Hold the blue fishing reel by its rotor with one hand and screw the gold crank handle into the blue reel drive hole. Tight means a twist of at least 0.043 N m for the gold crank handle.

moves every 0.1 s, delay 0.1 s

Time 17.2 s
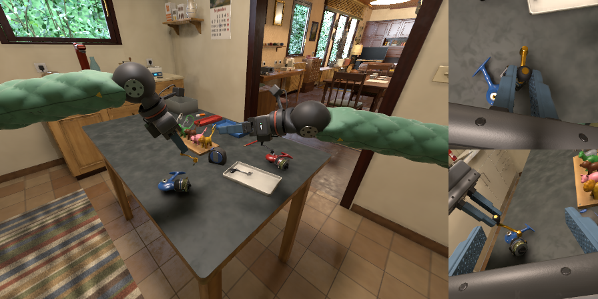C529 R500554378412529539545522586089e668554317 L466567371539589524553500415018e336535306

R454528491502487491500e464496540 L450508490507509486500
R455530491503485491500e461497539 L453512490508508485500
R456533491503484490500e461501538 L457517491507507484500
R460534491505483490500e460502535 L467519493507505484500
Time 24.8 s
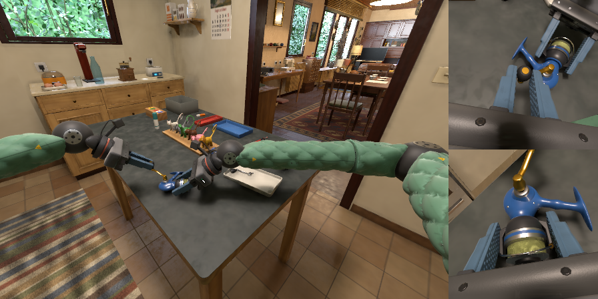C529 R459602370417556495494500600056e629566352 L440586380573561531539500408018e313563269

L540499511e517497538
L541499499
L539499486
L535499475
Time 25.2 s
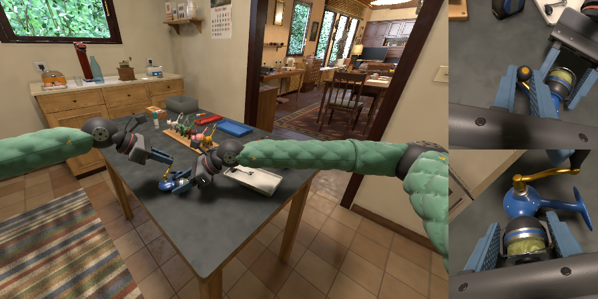C529 R459602370417556495494500600056e628565352 L455585384573560532540500408018e319561283

R500498499 L526499465
L515499459
L501499457
L489499459e487498472
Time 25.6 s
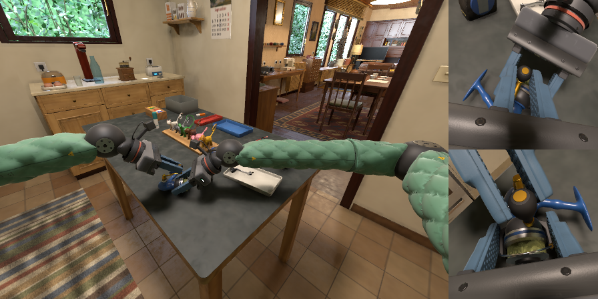C529 R458602370417556495494500600056e628565352 L464585371573560532540500408018e320560285

L476499465e482498461
R502499499 L468499473
L462499486
L460499498
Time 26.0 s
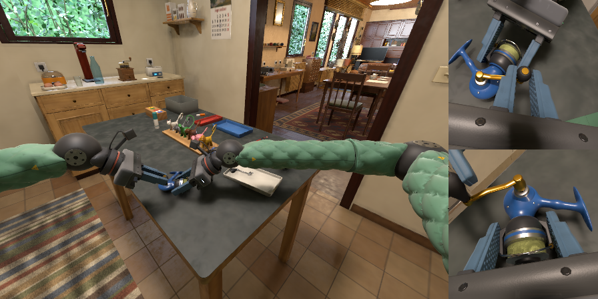C529 R459602370417556496495500600056e628565352 L454586358573560531539500408018e313560269

L462499511
L468499521
L476499531
L486499537e505501519
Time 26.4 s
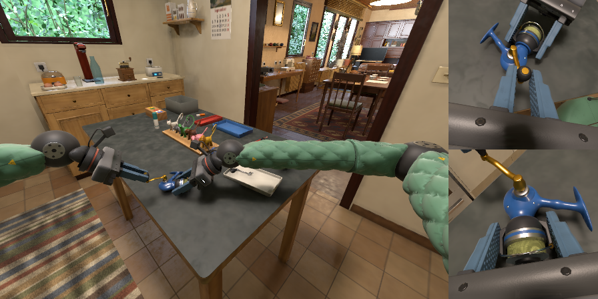C529 R459602370417556495494500600056e629566352 L439586364573560531539500408018e310561258

L499499540
L511499539
L523499533
L532499525
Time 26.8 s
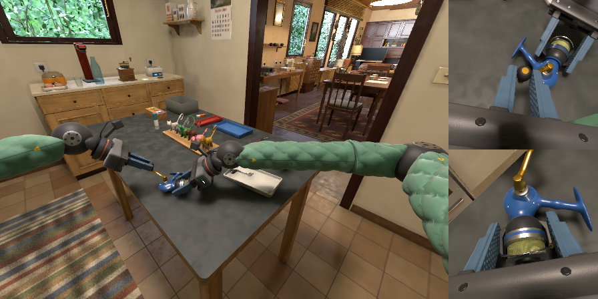C529 R459603370417556495494500600056e629566352 L440587379573560531539500408018e313562268

L539499513e518499540
L542499502
R501498499 L540499488
L537499477
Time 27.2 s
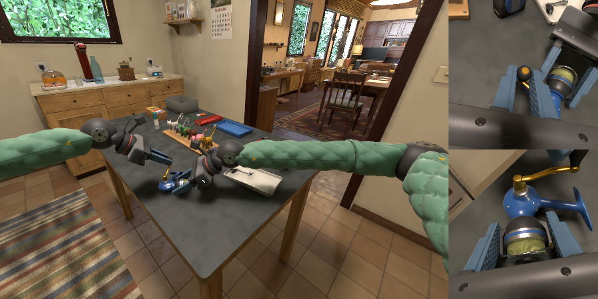C529 R459602370417556495494500600056e629566352 L455586384573560531539500408018e319561283

L527499467
L517499460
L503499457e490496482
L491499458
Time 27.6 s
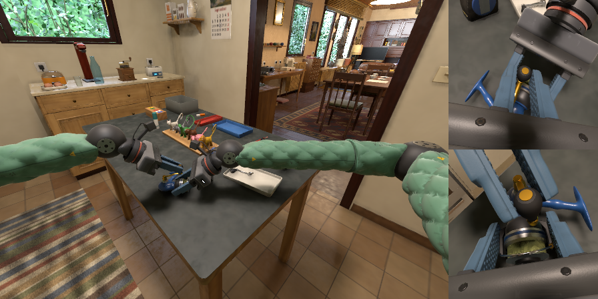C529 R458602370417556495494500600056e628565352 L464586371573560532540500408018e320560285

L479499463
L470499472
L462499483
L460499494
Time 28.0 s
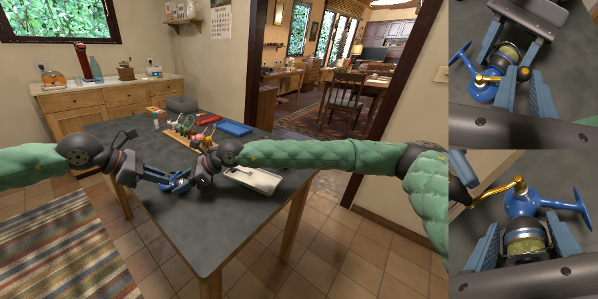C529 R459602370417556496495500600056e628565352 L455586358573560531539500408018e314559270

L461499508
L465499519
L473500530e501499504
R501499499 L484500535e506500518
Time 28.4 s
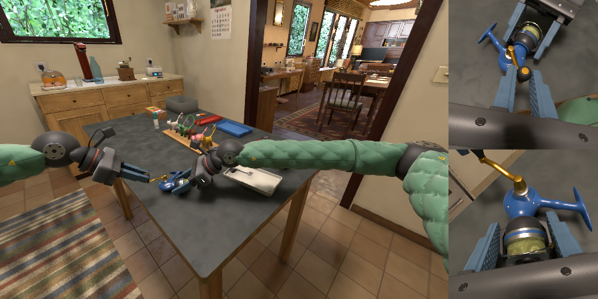C529 R459602370417556495495500600056e629565352 L441586361573560531539500408018e310560258

L495499534
L503499529
L507499521
L507499514
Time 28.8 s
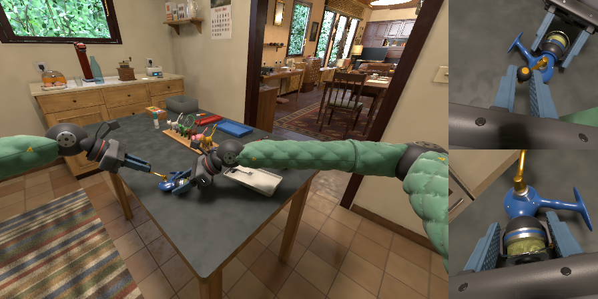C529 R459602370417556495494500600056e629566352 L437586375573561531539500408018e312560265

L505499507
L502499502
hold
hold
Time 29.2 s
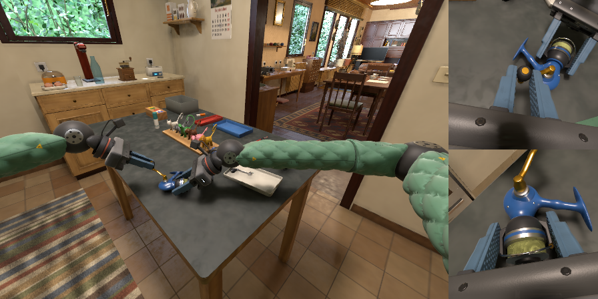C529 R459602370417556495494500600056e629566352 L439586379573560531539500408018e313560269

R501499499
L503499502
L506499506
L512499510
L518499513
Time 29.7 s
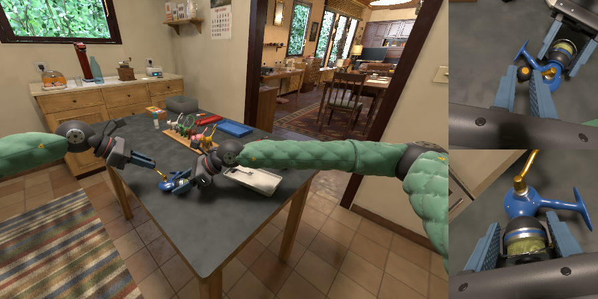C529 R459602370417556495494500600056e629566352 L440586380573560531539500408018e314561271

L527499512
L536499507e515497533
L541499497
L541499485
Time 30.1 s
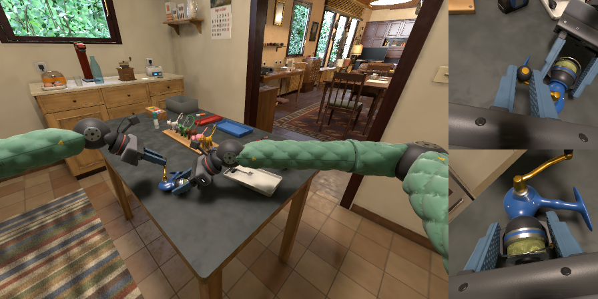C529 R459602370417556495494500600056e629566352 L447586384573561532540500408018e318560281

L534499473
L524499464
L511499459
R501498499 L499499456e489498479
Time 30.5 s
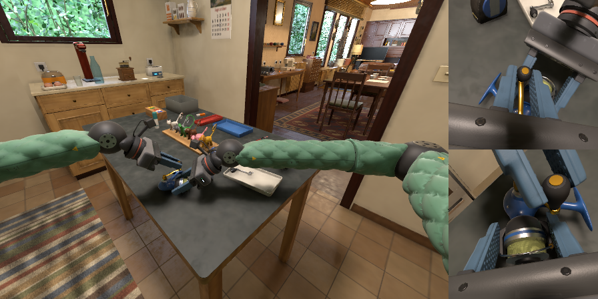C529 R459602370417556495494500600056e628565352 L462586378573560532540501408018e320558286

L486499460
L474499466
L466500476
L460499487
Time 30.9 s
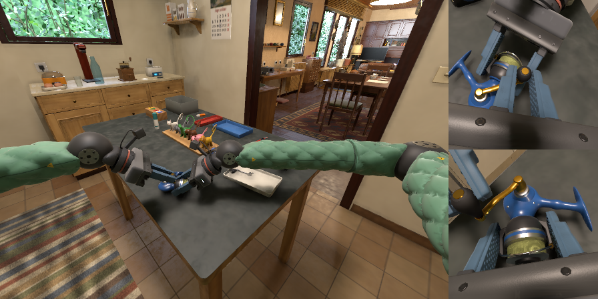C529 R458602370417556495495500600056e628566352 L461586362573560532539500408018e315558273

L460499501
L461500513
L468499525
L478499533e503501511
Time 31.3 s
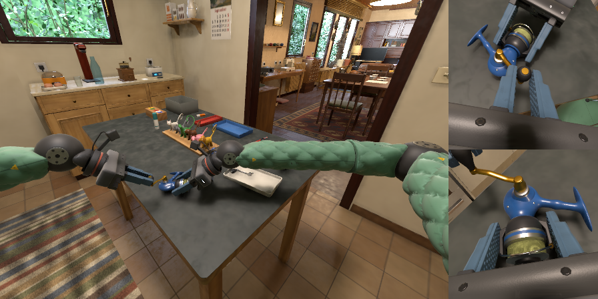C529 R459602370417556495495500600056e629566352 L443586360573560531539500408018e310560258

L490499539e507500525
L503499540e510501534
R501499499 L515499536
L526499531
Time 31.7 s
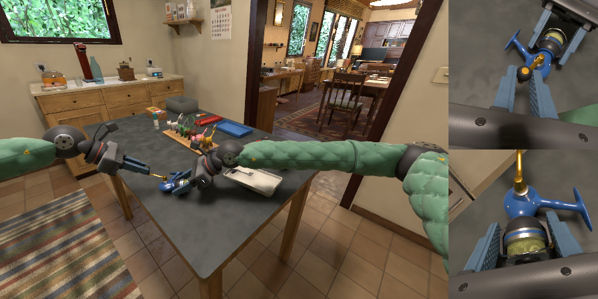C529 R459602370417556495494500600056e629566352 L437587373573560531539500408018e312560265

L535499522
L542499511
L543499498e516498533
L540499485e511495523
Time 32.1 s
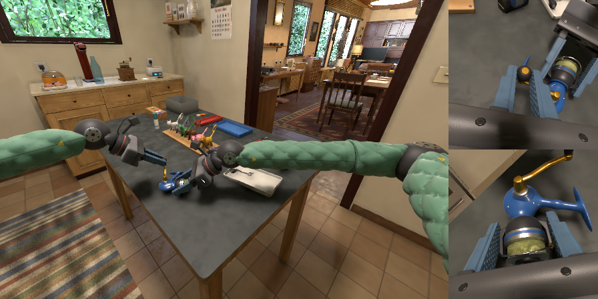C529 R459602370417556495494500600056e629566352 L450586385573561532539500408018e318560281

L533499473e507495513
L524499464
L511499458
L499500455
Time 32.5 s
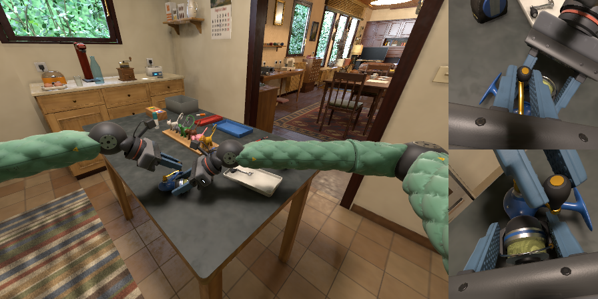C529 R459602370417556495494500600056e628566352 L463586376573560532540501408018e320557286

L485500459
L474500466
Re500505500 L466500477e483501458
L460500488e485501459
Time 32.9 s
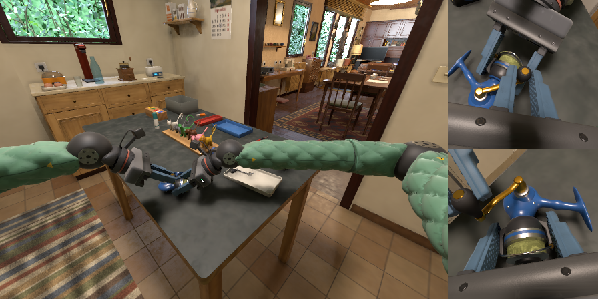C529 R458602370417556495495500600056e628565352 L461586362574560531539500408018e314558273

L459500501e489503467
L461500513e493504478
L469500524e498503495
L478500533e503503511
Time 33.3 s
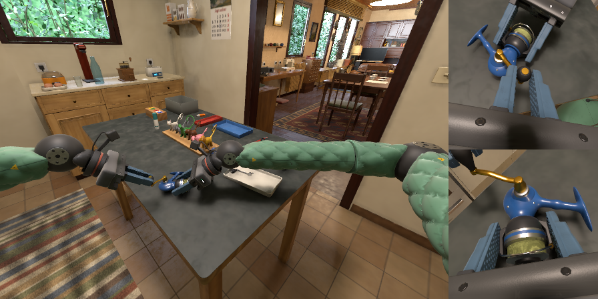C529 R459602370417556495495500600056e629566352 L443587360573560532539501408018e310558258

L490500539e508503526
L502500540e512502537
L515499538
L526499532
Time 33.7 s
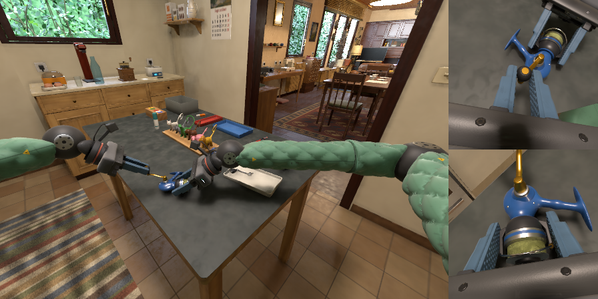C529 R459602370417556495494500600056e629566352 L437587375573560531539500408018e312559265

L535499521
L541499510
L542499497
L541499485e512495524
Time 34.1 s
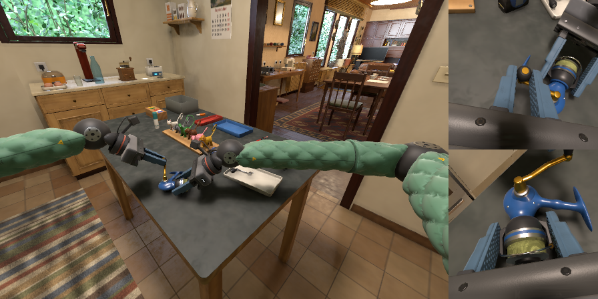C529 R459602370417556495494500600056e629566352 L449586385573560532539500408018e318558281

L533500473e507493513
L525500463
L512500458
L499500456
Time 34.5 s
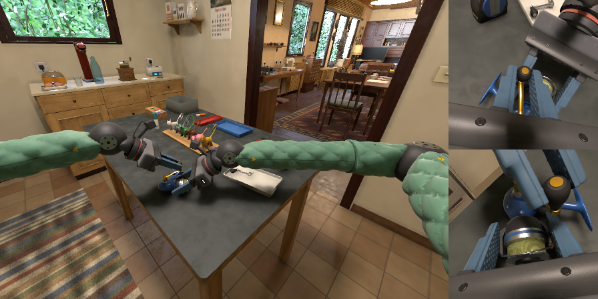C529 R459602370417556495494500600056e628566352 L463587376573560532540501408018e320556285

L485500460
L474500465
L465500476
L460500488
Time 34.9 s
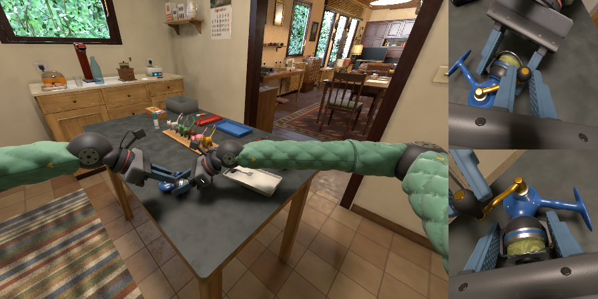C529 R458602370417556495495500600056e628566352 L459587361574560531539500408018e314557273

L462500499e489502469
L469500508e494501482
L478500511e498501494
L486500511e500503501
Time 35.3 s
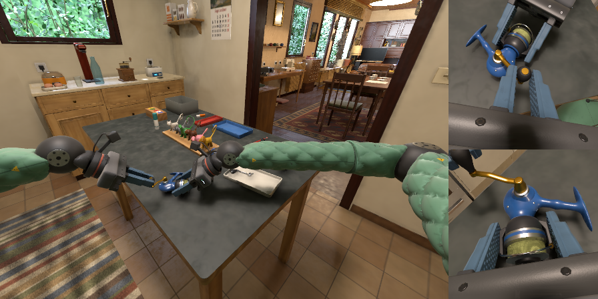C529 R459603370417556495494500600056e629566352 L444587359573560532539501408018e310558258

L492500507e501502504
Le501502504
hold
hold
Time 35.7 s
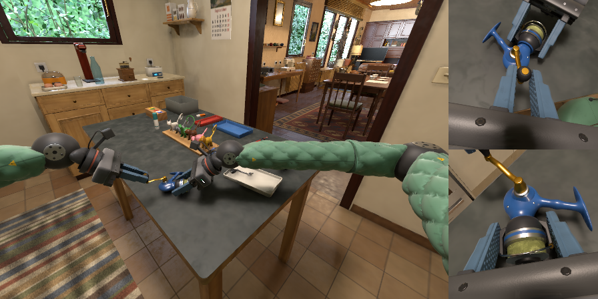C529 R459602370417556495494500600056e628566352 L440587363573560532539501408018e309558257

hold
L500499499
L499499501
L499499501
L499499501
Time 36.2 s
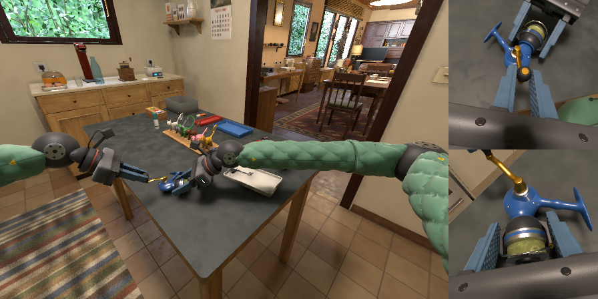C529 R459602370417556495494500600056e628566352 L439587363573560532539500408018e310558257

L499499501
L499499502
L498499502
L499499502
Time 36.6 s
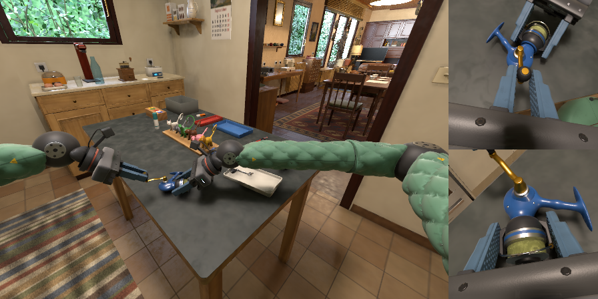C529 R459602370417556495495500600056e628566352 L439587364573560531539500408018e310558258

R501499499 L501499499
L501499498
hold
hold
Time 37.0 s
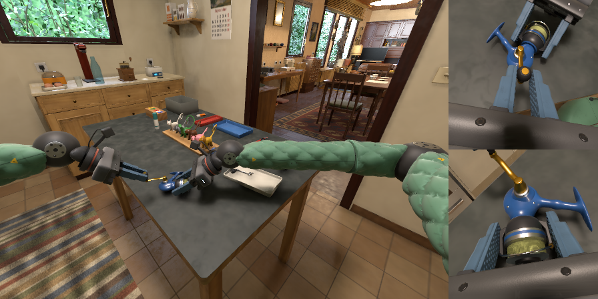C529 R459602370417556495495500600056e629566352 L439587364573560531539500408018e310558258

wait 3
L499499500
L499499501
L498499502
L498499503
R501499499500500500500 L501499499500500500500
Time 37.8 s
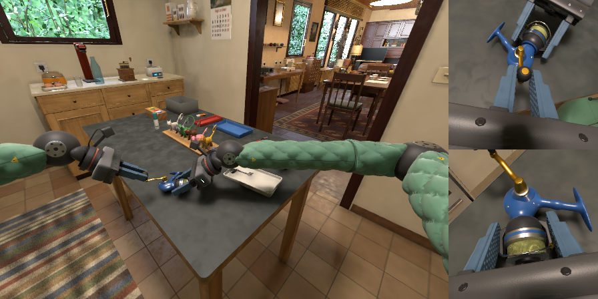C529 R459602370417556496495500600056e628566352 L439587365574560531539499408018e310558258

L501499498
L501499497501499501500
hold
hold
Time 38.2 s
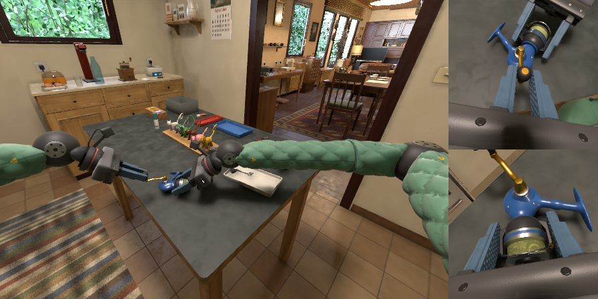C529 R459602370417556496495500600056e628565352 L439587365574560532539500408018e310558258

hold
R501499499500500500522 L500499499499500500525
hold
L500499499500500501500
hold
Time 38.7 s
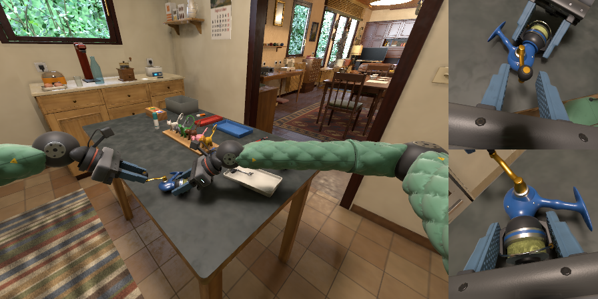C529 R459602370417556496495500600064e628566352 L438587365574560531540500408043e310558257

L501498498
R504495499 L499496498
R507492499 L496492497
R511485499 L493486495
